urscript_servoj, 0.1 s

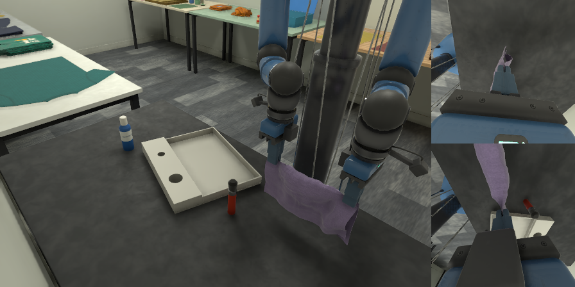R joints -28 20 87 0 -107 -49, 501 5 966, 0 0 -100, 97 -24 0, 3. L joints 0 20 88 0 -107 -104, 552 211 966, 0 -1 -100, 97 -24 0, 2. Torso joints 795. Base. Camera 1119 204 1434, -71 -44 -56, -53 85 1
servoj([-0.4828, 0.3547, 1.5156, -0.0027, -1.8710, -0.8496]) # right
rq_move(248) # right
servoj([-0.0083, 0.3451, 1.5309, 0.0063, -1.8755, -1.8080]) # left
rq_move(248) # left
set_torso([0.795])
set_base([0.000, 0.000, 0.0000])

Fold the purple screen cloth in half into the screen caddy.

servoj([-0.4768, 0.3425, 1.5376, 0.0002, -1.8768, -0.8548]) # right
rq_move(243) # right
servoj([-0.0182, 0.3390, 1.5473, 0.0018, -1.8830, -1.7992]) # left
rq_move(255) # left
set_base([-0.007, -0.006, -0.0379])
